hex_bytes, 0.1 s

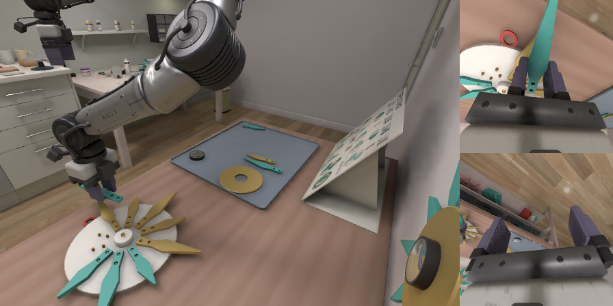R -576 131 832, 0 100 0, -23 0 97, 94. L -314 381 437, 0 100 0, 38 0 93, 27. Base. Camera 451, 1 52 86, 100 -2 0

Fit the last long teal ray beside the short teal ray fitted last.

8008008008008008000007CA6718338037FE5A9FFF800800800
